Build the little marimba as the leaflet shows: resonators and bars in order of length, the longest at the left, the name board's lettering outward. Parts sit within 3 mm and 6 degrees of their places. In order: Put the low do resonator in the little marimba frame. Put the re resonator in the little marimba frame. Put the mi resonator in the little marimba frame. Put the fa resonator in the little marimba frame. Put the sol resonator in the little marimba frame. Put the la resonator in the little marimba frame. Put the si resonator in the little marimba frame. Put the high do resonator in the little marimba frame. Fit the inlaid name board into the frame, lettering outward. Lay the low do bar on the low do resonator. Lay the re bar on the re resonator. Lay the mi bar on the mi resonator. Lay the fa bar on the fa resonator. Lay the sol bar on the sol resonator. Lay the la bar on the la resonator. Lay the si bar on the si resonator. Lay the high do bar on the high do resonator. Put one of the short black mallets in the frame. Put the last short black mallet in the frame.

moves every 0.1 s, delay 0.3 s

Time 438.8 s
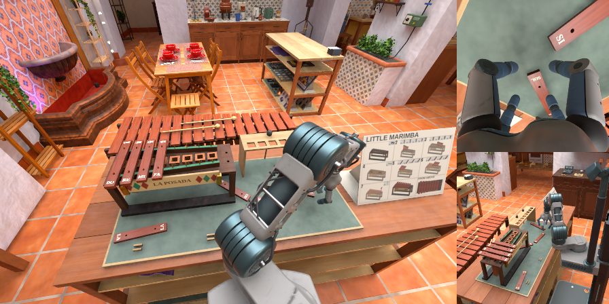C543 R595671367498599512485488598079t500453658i550500658m500551658r449500658e548571320 E492543

Rt500501500i498500500m500497500r503500500
hold
hold
R501496503499498500500i501500500r499500500
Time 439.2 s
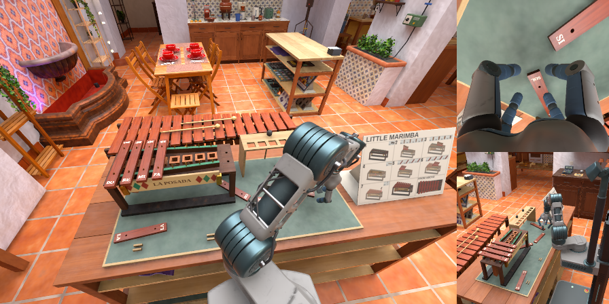C543 R595671367498599512485488598065t500458657i542500657m500543657r458500657e548571320 E492543

R502493508498496500500
R503494516497492499500
R503498522496487499500
R504500526496485499500
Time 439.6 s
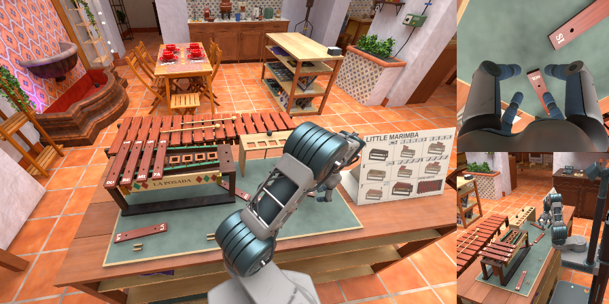C543 R596669369498599511483489598068t500457658i543500658m500544658r457500658e548571321 E492543

R505501527496484498500
R505500525496484498500
R503501521496486498500e504514519
R503506515497491499500
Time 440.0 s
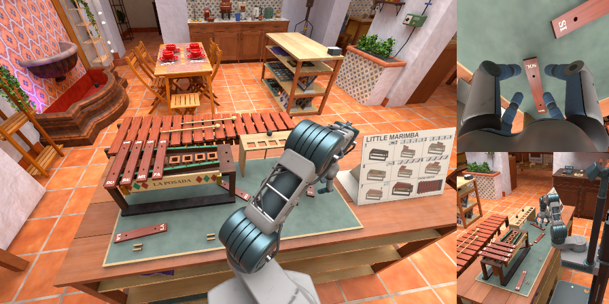C543 R597669379498600505463495593068t500457658i543500657m500544658r456500658e551575329 E492543

R501510510499496499500
R501508505
hold
R500500500500500500500
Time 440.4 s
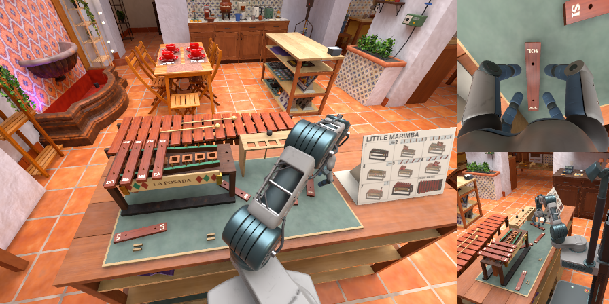C543 R599671386500600500450500586068t500457658i543500657m500544658r456500658e554580336 E492543

hold
hold
R500507500
R500514501
R500517501
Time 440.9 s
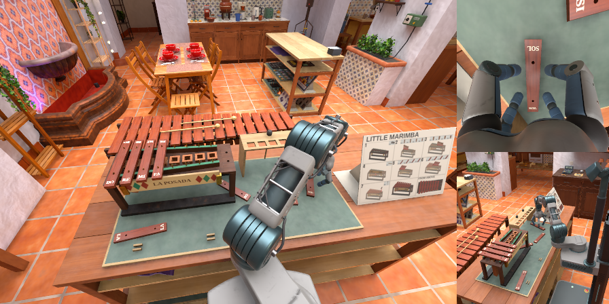C543 R599672386500600500449500586068t500457658i543500657m500544658r456500658e554581336 E492543

R500514500
R500508500
hold
hold
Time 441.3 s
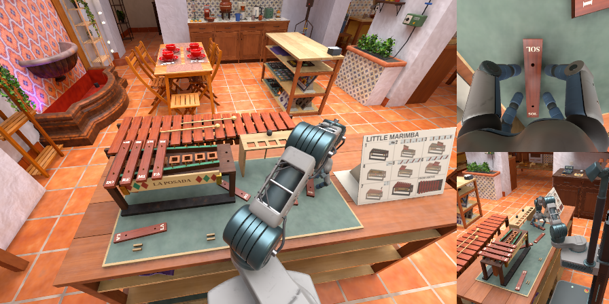C543 R599678386500600500449500586068t500457658i543500657m500544658r456500658e555583338 E492543

Rt500506500i495500500m500494500r505500500
hold
Ri495500500r505500500
R500501500t500506500i495500500m500494500r505500500
Rt500506500i495500500m500494500r505500500
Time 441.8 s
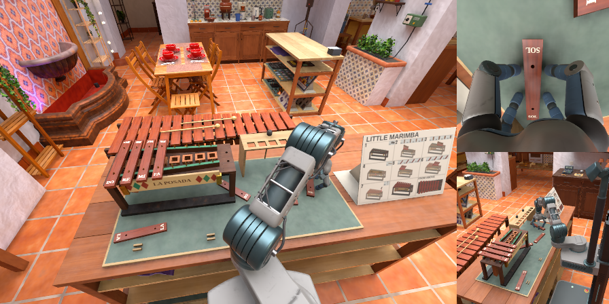C543 R599678387500600500450500586064t500458658i541500657m500541658r459500658e555583338 E492543

Rt500507500i495500500m500494500r505500500
Rt500507499i495500500m500494500r505500500
Rt500508499i495500500m500499500r501500500
Rt500506498i493500498m500492498r507500498
